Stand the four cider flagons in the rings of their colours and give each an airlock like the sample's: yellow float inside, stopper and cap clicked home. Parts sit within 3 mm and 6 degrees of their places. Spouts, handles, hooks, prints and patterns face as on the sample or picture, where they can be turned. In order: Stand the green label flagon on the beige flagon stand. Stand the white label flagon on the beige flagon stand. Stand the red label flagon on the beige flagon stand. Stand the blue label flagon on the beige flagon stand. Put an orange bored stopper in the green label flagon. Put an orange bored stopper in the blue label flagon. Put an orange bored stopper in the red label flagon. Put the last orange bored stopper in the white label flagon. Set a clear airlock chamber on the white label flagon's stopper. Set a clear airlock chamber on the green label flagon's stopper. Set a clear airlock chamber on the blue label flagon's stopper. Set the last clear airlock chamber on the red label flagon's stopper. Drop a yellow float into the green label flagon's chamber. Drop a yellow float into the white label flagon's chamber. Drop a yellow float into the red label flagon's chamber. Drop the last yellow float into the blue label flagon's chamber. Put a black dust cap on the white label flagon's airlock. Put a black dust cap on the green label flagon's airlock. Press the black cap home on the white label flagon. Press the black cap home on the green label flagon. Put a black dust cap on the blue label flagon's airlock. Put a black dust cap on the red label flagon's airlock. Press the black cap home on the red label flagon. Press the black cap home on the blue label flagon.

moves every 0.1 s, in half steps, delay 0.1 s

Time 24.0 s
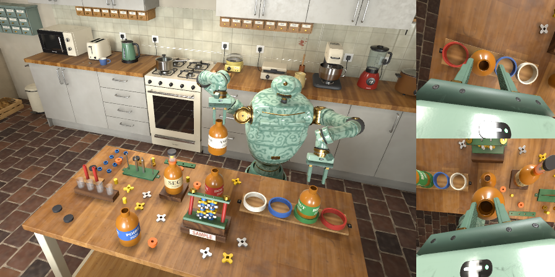C534 R516679553500592461400500500036e496654640 L628719493491592461403500523054e690681558

R499490504
L502498502
hold
hold
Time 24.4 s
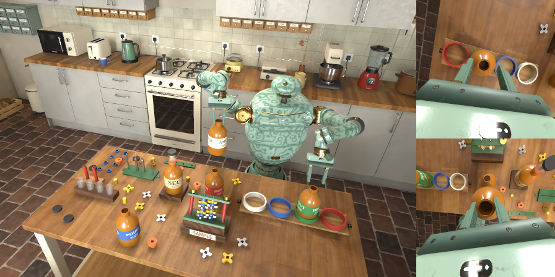C534 R516679553500592461400500500036e496654640 L628719493491592461403500523054e690681558

hold
B498501504
B493503517
B487506534
B481508549
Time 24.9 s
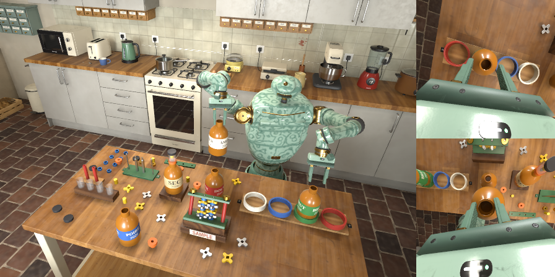C534 R518679551501592461400500498036e497654638 L631719494492592461402501521054e693681561

B476510559
B474511563
B475510561
B479508553
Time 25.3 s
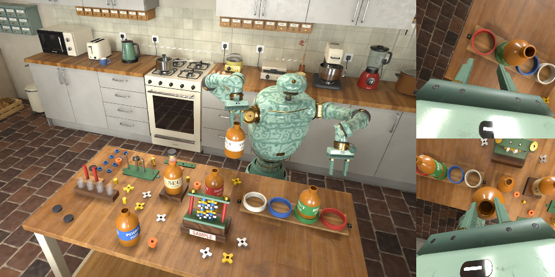C534 R542679547507592461402500481036e505654628 L663719510499592460400500503054e712681585

R497492504 B484507540
B490505525
hold
hold
